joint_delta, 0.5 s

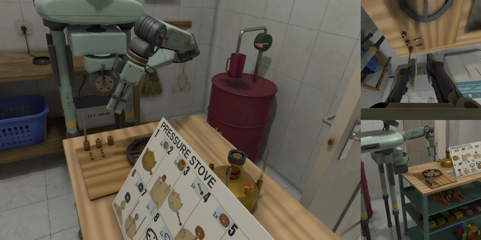R joints -82 108 57 123 36 88 -131, 515 -27 210, -9 -42 -90, 97 -23 1, 27. Torso joints 607. Base. Camera 1225 -196 563, -76 43 -49, 46 89 7

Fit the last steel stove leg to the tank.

R546510471607460431475500 B500500500
